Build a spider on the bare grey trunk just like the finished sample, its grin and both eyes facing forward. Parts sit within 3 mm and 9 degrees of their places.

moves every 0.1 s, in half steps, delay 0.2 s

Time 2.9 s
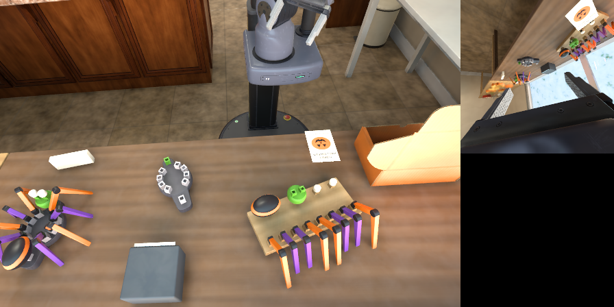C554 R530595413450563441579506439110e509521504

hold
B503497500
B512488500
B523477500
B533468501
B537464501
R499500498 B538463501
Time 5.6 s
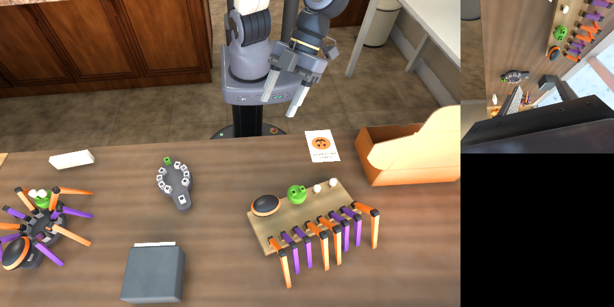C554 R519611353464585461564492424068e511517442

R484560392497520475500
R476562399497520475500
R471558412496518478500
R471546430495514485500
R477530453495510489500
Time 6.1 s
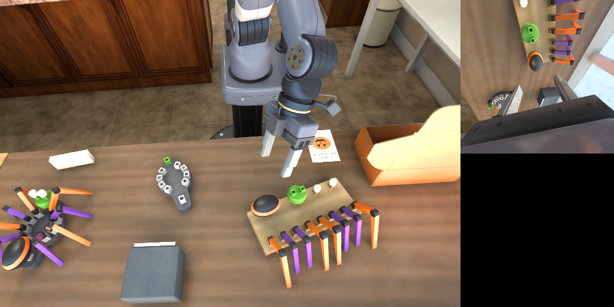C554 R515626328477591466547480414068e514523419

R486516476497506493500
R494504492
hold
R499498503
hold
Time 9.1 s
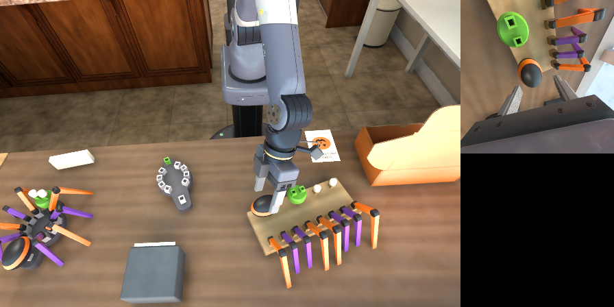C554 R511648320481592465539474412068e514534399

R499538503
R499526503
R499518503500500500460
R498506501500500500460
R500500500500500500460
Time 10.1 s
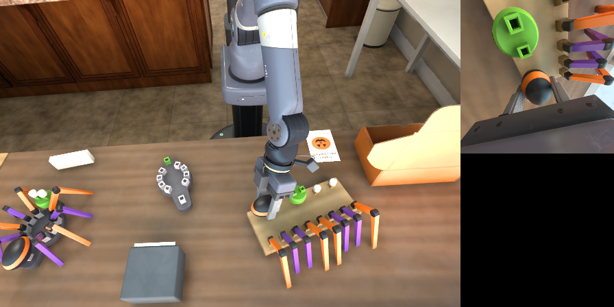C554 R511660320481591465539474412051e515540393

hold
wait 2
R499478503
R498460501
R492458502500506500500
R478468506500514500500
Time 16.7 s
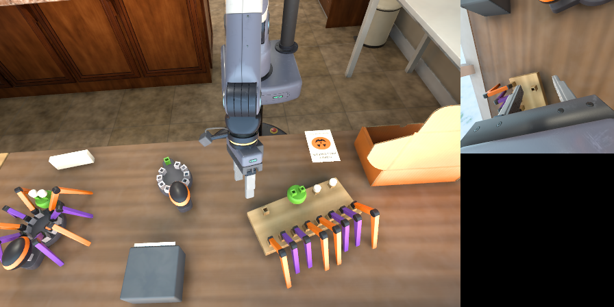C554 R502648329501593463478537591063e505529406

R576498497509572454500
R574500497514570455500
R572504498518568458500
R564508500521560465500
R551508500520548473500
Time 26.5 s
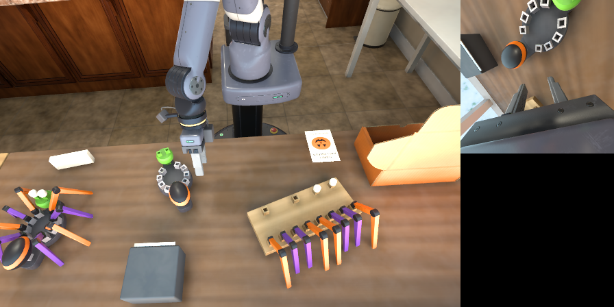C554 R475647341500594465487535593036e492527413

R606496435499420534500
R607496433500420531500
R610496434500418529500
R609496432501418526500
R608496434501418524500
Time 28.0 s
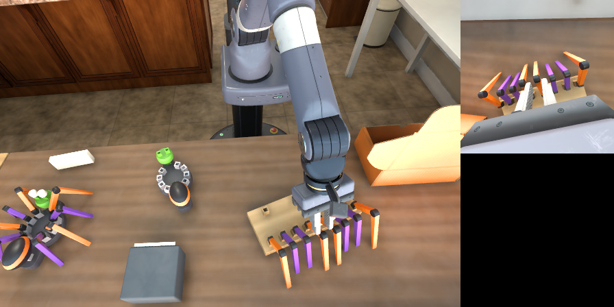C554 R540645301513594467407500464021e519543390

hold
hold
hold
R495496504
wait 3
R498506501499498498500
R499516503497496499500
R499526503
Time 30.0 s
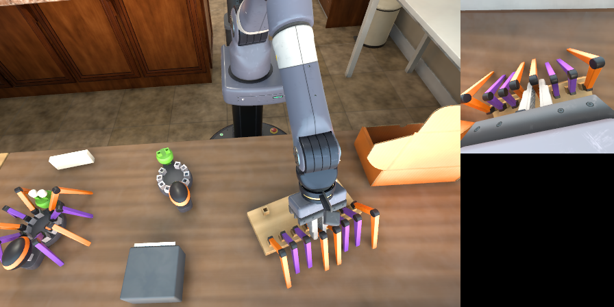C554 R540655301513593467407500462011e519547386

R498480501
R498458501
R499438503
R497428504
R491422504500506500500
R478420509500512500500
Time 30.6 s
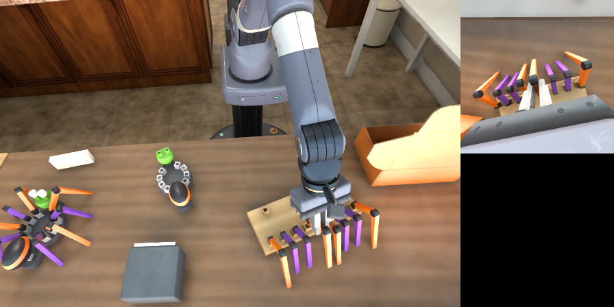C554 R540645301514593466407500462011e519544389

R451422517500526500500
R422430527500542500500
R398448536500558500500
R380466547500568500500
R370482554500572500500
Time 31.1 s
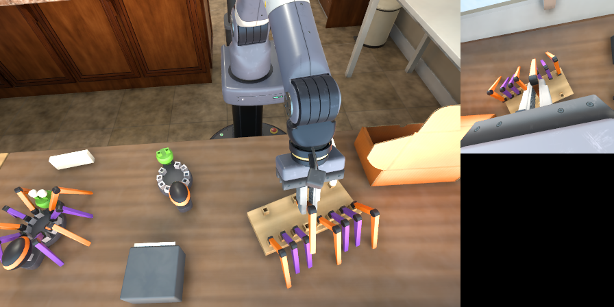C554 R524625306503593464400500493011e513532403

R367492555500576500500
R369504559501576502500
R372512562501574502500
R369518565501576502500
R372522566500576500500
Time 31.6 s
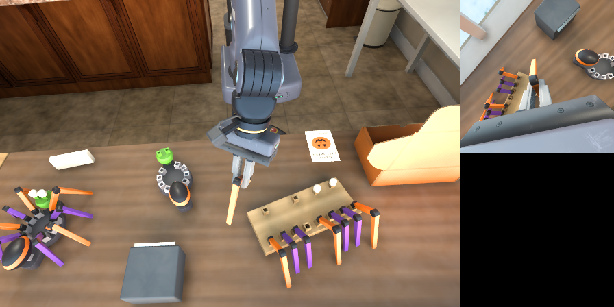C554 R493623320481593469415500552011e506526411

R376528569501576502500
R379532572501576502500
R384536572501574502500
R384542573501576502500
R389546574501576502500
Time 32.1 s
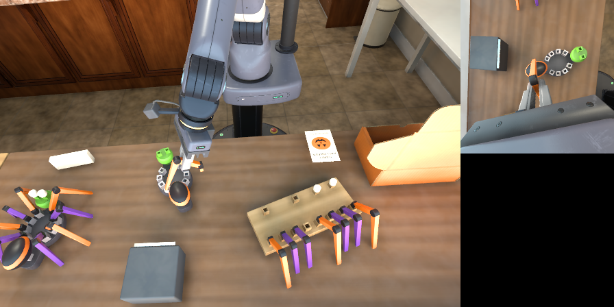C554 R456631340465593491475500597011e495527411

R400544568501570502500
R411544560501562502500
R430540549500552500500
R456536532500534500500
R477532518501518502500
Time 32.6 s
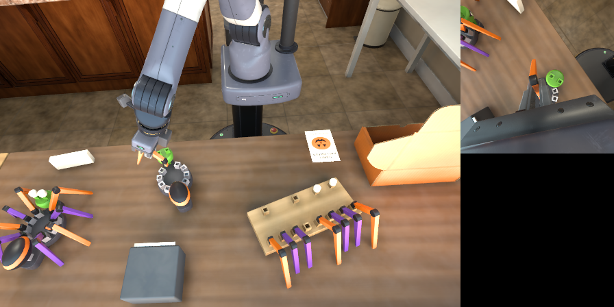C554 R431643356466593514536500593011e481534406

R490526507
R497518504500502500500
R501510502
hold
R502500499
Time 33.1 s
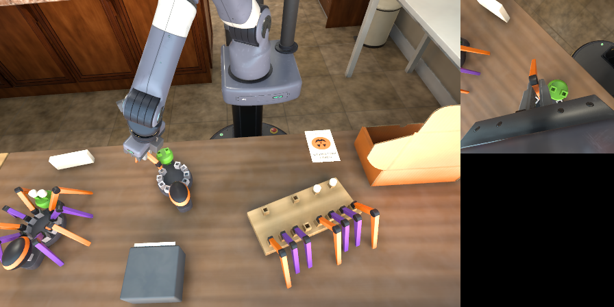C554 R427649359467593517544500590011e477537403

hold
R501500502
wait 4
R503498501
hold
hold
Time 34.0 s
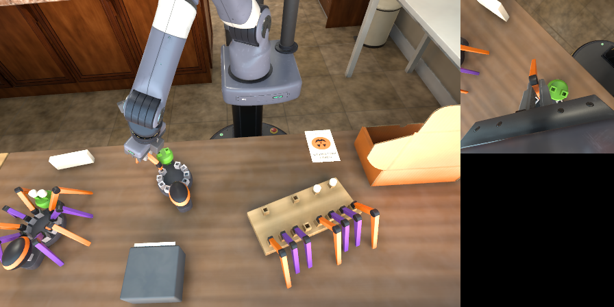C554 R427650359467593517544500590011e477537403

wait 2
R500500500499500498500
R500504500
R501508502
R501512502
R501514502
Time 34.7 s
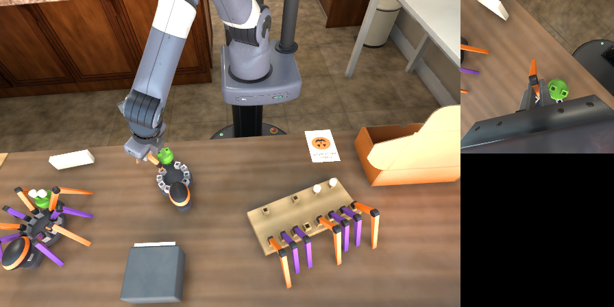C554 R428650358467593517544500590011e477538402

R500516500
R500516500
R501512502
R501506502
R501502502
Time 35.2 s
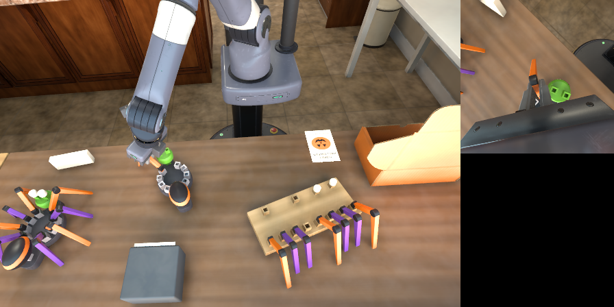C554 R428654358467593517544500590011e476540400

hold
hold
R500502500500500500510
R500502500500500500506
hold
hold
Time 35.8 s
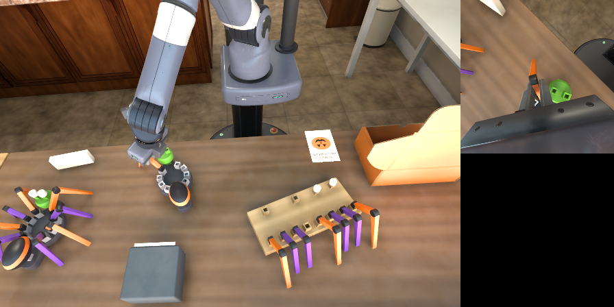C554 R428655359467593516544500590017e476540400

hold
hold
R501488502
R501476502
R501468502
R501466502
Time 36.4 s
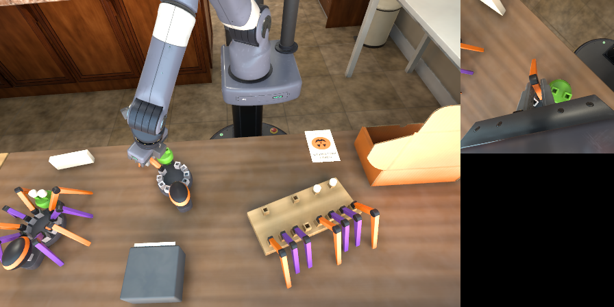C554 R428654358467593516544500590017e477539401

R507468497496496497500
R519472489496486495500
R543480475491468491500
R567486459487450486504
R589492446483432488500
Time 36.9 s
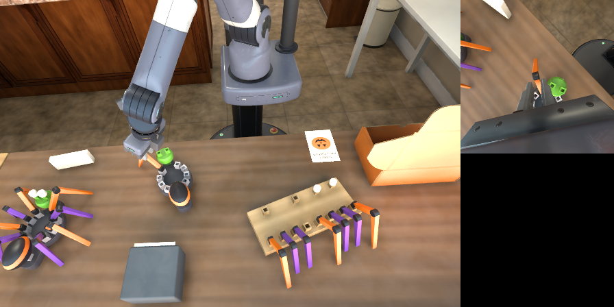C554 R431646356468594512537501593017e481534406

R606496435481420489500
R615496431481416493500
R616498428483414497500
R618500427486412502500
R617500426486414509500
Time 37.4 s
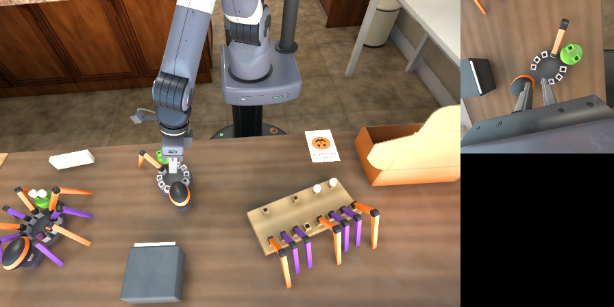C554 R457644340480596479471514595021e491529409

R615502429490418511500
R617502426493416512500
R616502427494418514500
R616502428494418516500
R615502429498418514500
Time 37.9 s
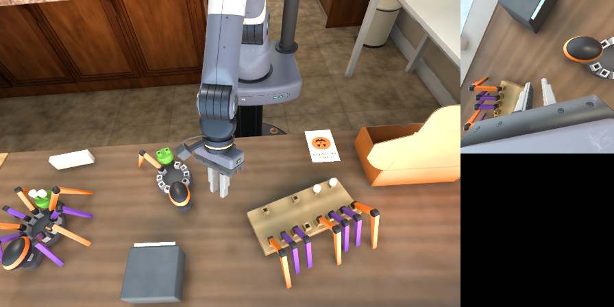C554 R485644322494592462415516551021e498531404

R611502431501420515500
R597502440502430513500
R580502450502444508500
R551500469500462504500
R526500485499478503500
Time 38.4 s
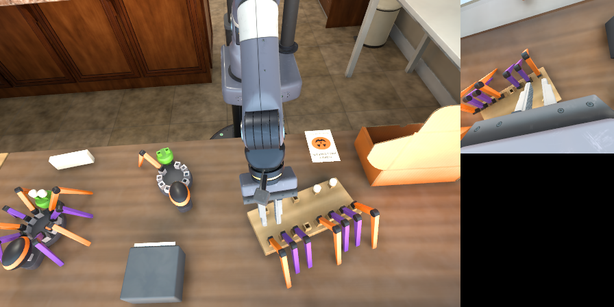C554 R517645302511593464403502476021e509541391

R511498495
R502498499500498500500
hold
hold
hold
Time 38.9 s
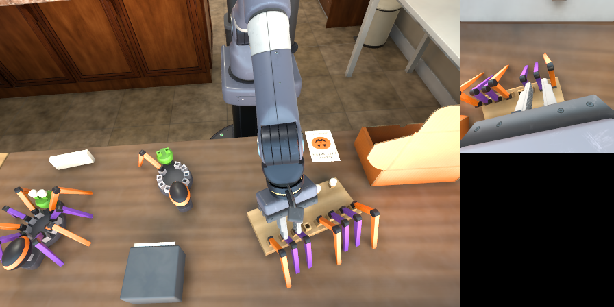C554 R523645299514593466408500462021e510543389

hold
hold
R498498501
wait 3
R499510503
R499522503
R499538503502500499500
R499546503
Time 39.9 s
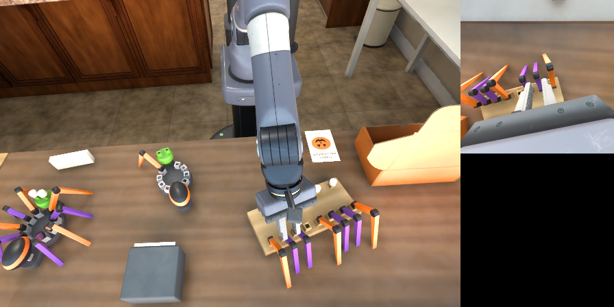C554 R523647299514593465407500462021e510543388

R498546501
R499540503
R499528503
R499518503500502500479
R498506501
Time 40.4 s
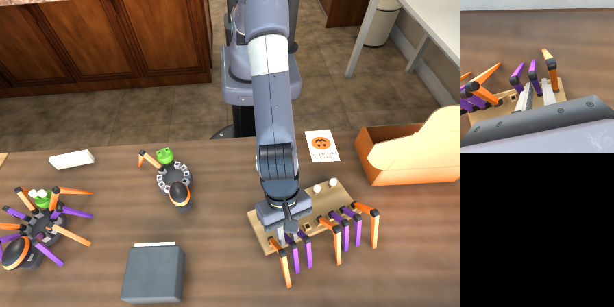C554 R523659299514593466407501462021e511550383

hold
hold
hold
hold
R499480503
R499458503
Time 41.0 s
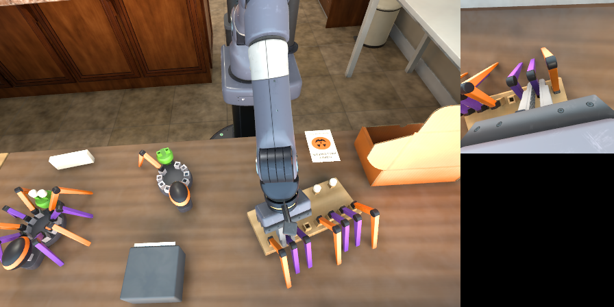C554 R523660299514593466407500463012e511550383

R501438502
R501430502
R498420501
R496420502
R491426504500504500500
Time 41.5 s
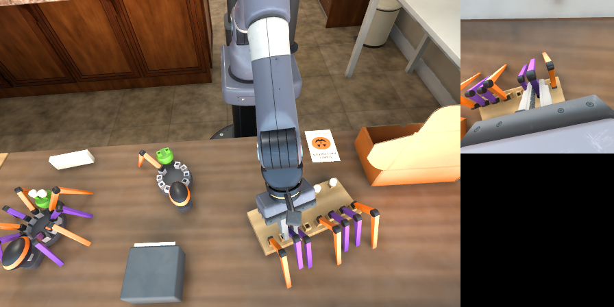C554 R523644299514593466407500463012e510543389

R480434510500510500500
R457450521500522500500
R433470532500536500500
R410486543500550500500
R394496551500558500500
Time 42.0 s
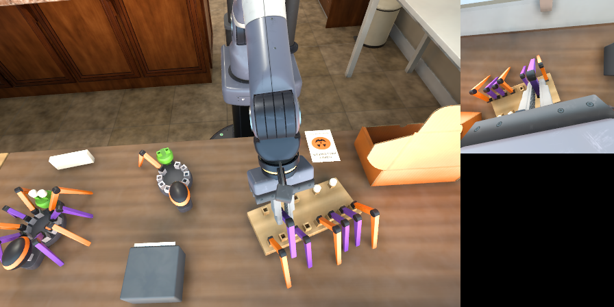C554 R514629303508593464402500479012e507535398

R386506557498562501500
R384512558498564501500
R383518561501566502500
R384522563501566502500
R386524562500564500500
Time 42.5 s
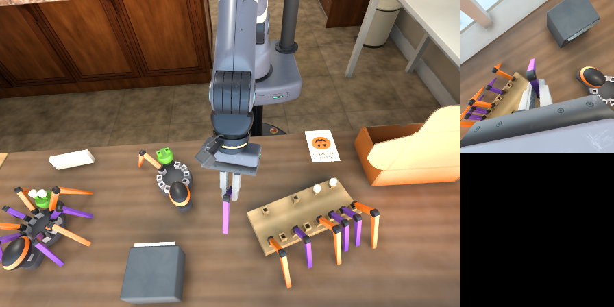C554 R484631317487593465406501535012e500529407

R386524562500564500500
R388526563501564502500
R389526565501564502500
R391528564501564502500
R394532562501562502500
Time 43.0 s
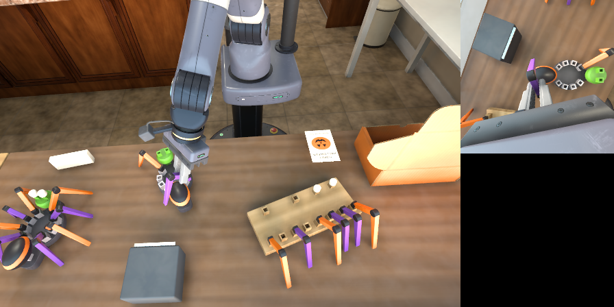C554 R453638334470593478443501582012e491529408

R407536556501554502500
R427538546499544503500
R453540532498530501500
R475538517500516500500
R488532508
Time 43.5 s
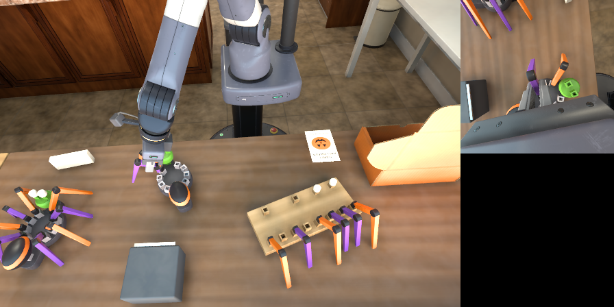C554 R431648347462592493485501599012e481534405

R497524504
R501514502
R502506499
hold
hold
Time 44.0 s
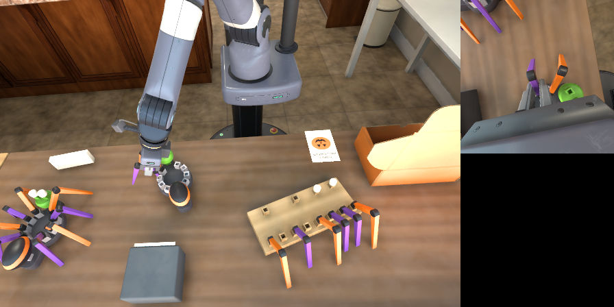C554 R430654348462592495487500599012e479537402

hold
hold
hold
R501500502
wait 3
R501502502500502500500
R501508502
R501510502498502501500
R501510502
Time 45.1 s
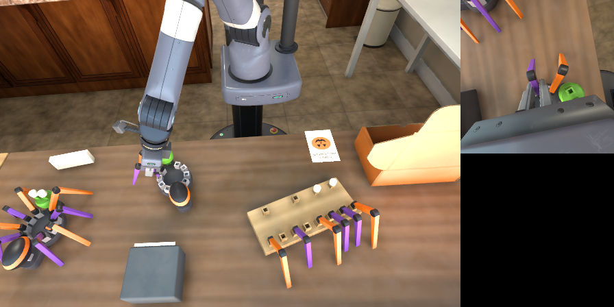C554 R430655348462592495488500599012e479538401

R501512502
R501516502
R499516503
R499514503
R501510502
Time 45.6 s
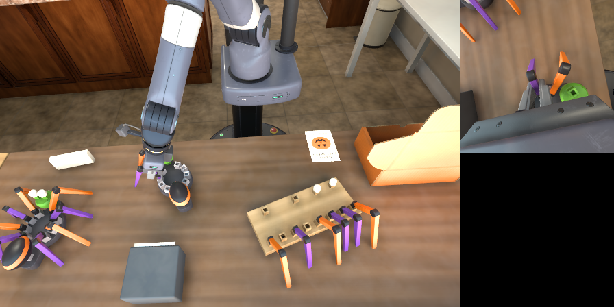C554 R430659348462592494488501599012e478540399

R501508502
hold
hold
R501504502500500500510
R501504502500500500505
hold
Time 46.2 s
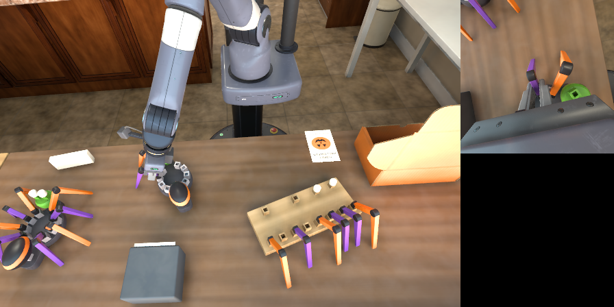C554 R430660348462592494488501599012e477540399

hold
hold
hold
R499486503
R499472503
R501462502
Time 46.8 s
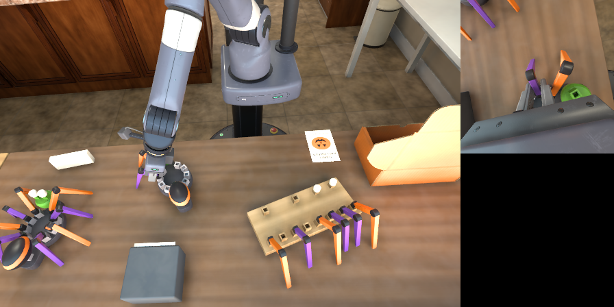C554 R430660348462592494488501599017e477540399

R502458499
R507464497499494498500
R517470490498488496500
R538476477497476495500
R560478464497462493504
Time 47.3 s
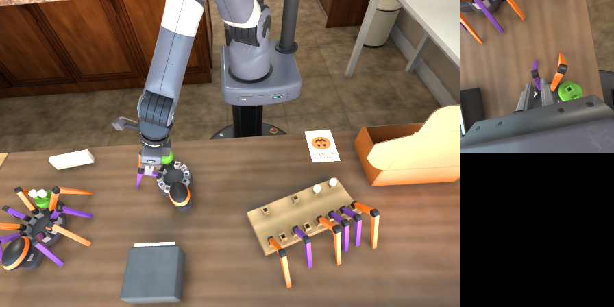C554 R432650347463593492484502599017e480535404

R581482452494448492500
R594486441492440493500
R600490436494436496500
R604490434493434499500
R605492436494434501500
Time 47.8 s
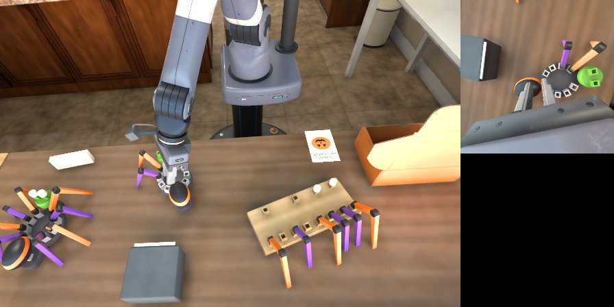C554 R454646333477594474441508580021e488532405

R605494436494436501500
R604496434495436503500
R604496434496436506500
R603498437499436507500
R605496436499436507500
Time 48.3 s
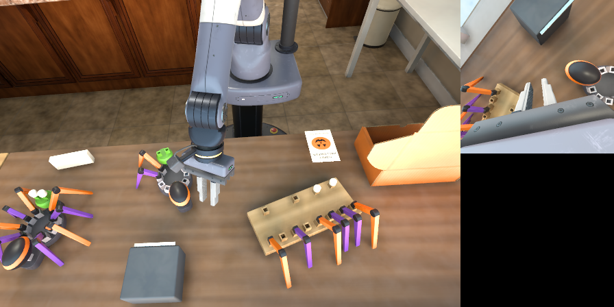C554 R479645317493592461408509537021e495533402

R603498437499438507500
R599498439501440506500
R588498447501446506500
R570498457500456504500
R544498472501472502500
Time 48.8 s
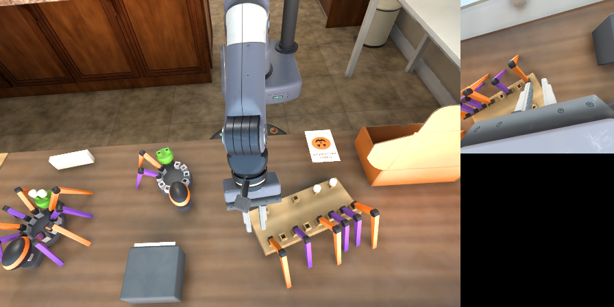C554 R509645299510592463403501476021e505542390

R524496486500484500500
R507496497500494500500
hold
hold
hold
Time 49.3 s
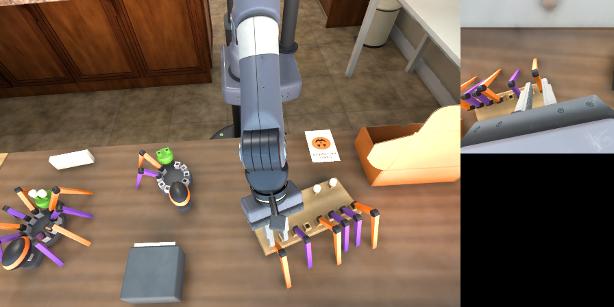C554 R516644295514593465407500463021e507545387

hold
hold
hold
R497498504
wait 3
R499510503500498500500
R499522503
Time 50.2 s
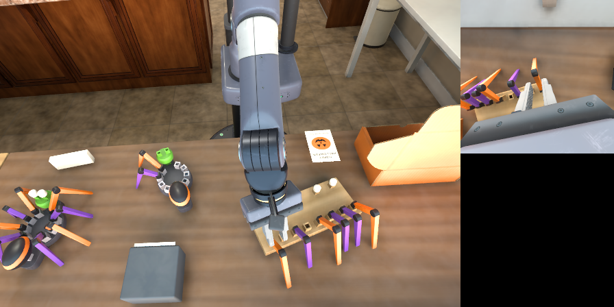C554 R515644295514593465407500463021e507545387

R499536503
R501544502
R501546502
R498538501
R499528503
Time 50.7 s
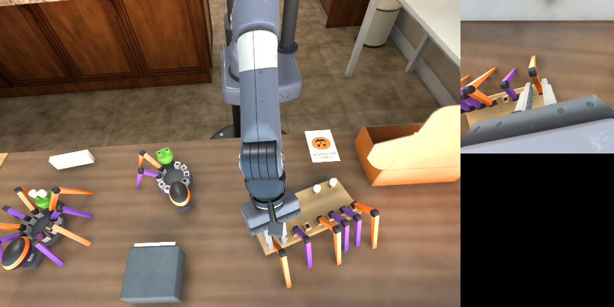C554 R515654295514593465408500462021e507549383

R499516503499500498479
R499506503
hold
hold
hold
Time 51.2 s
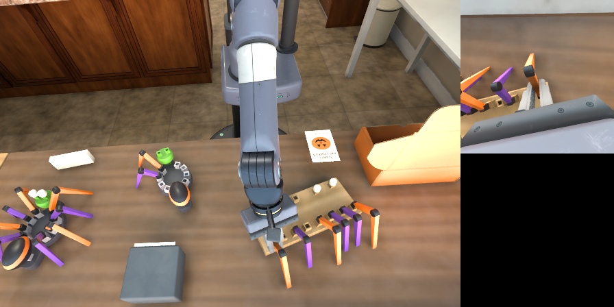C554 R515659295515593465408501462011e506551381

hold
R501478502
R499460503
R493452508500504500500
R484458517500508500500
R463462533500518500500
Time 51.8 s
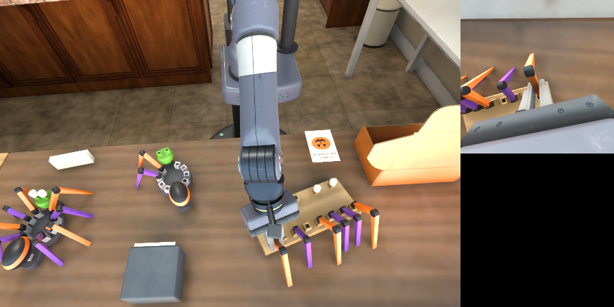C554 R515652295515593465407501463011e506548384

R442464550500528500500
R421466567500538500500
R404470577500546500500
R395474577500550500500
R393476574500550500500
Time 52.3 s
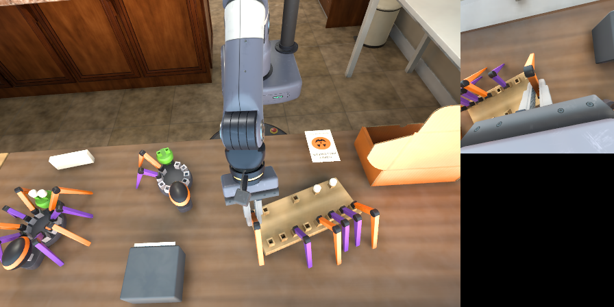C554 R498643310504592462400501491011e501535397

R387478570501550502500
R385482565501550502500
R381488557500550500500
R379494554498550501500
R379502547499550503500
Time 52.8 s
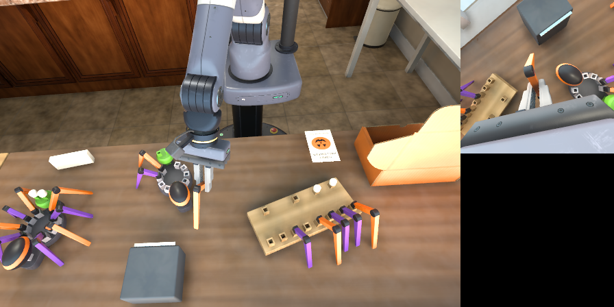C554 R467638327487592464407501537011e493528410

R380512542501548502500
R392526534501542502500
R408536526500534500500
R439542516500522500500
R464544508501514502500
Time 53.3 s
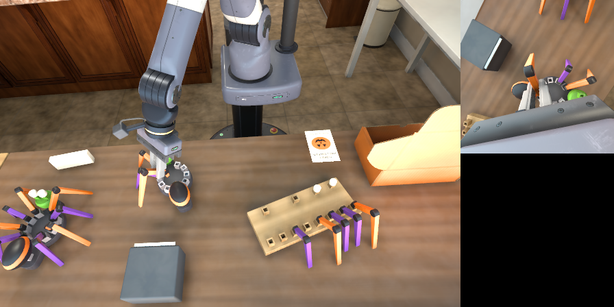C554 R438643338473592472429501570011e483531409

R486540502
R498534501
R501522502
R501508502
R501502502
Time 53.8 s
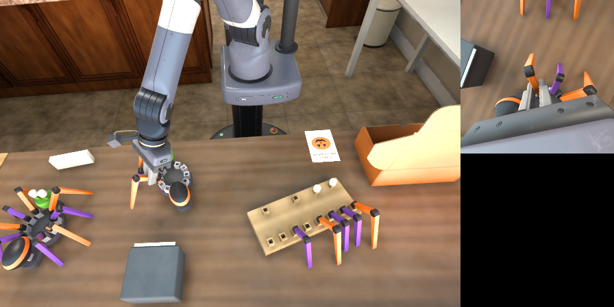C554 R433653339471592474434500575011e478536404

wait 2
R500498500
hold
R501500502
R501502502499498498500
R501506502
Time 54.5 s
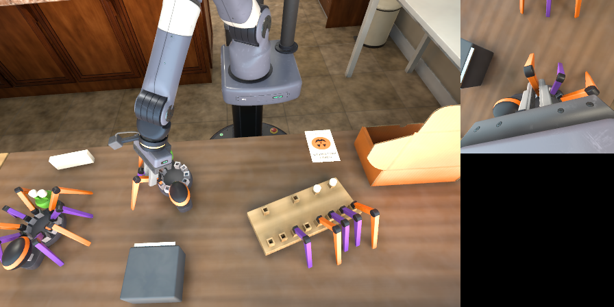C554 R433653339471592474433500575011e478536403

R499508503500500500500
R501512502
R501514502
R501514502
R501514502
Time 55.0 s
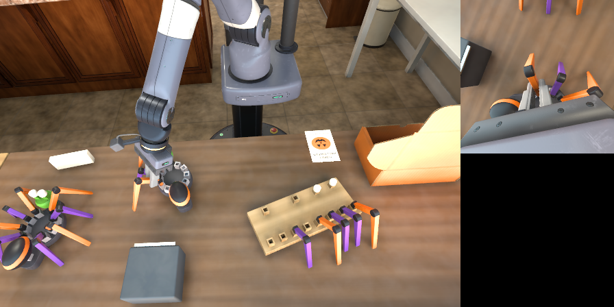C554 R433656339472592474433501574011e477538402

R501512502
R500508500
hold
hold
R501504502500500500510
R501504502500500500506
